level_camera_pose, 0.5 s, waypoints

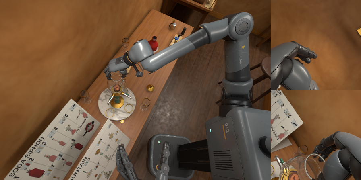R -32 635 378, 1 100 0, -100 1 3, 47, tips 9 15 123, 26 79 125, 6 79 124, -13 40 61. L 63 395 24, -10 -7 99, 99 2 10, 96, tips 17 13 122, 29 -106 123, 6 -107 125, -18 -107 121. Base. Camera 1012, 9 90 44, 99 -10 0
R492659344501600500400501503047t500500500i500500500m500500500r500500500 L516599256490493599599502510096t500500500i500500500m500500500r500500500 B500500500

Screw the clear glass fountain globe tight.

R492659344501600500400501499033t516523496i499488499m500489498r500501497 B500500499
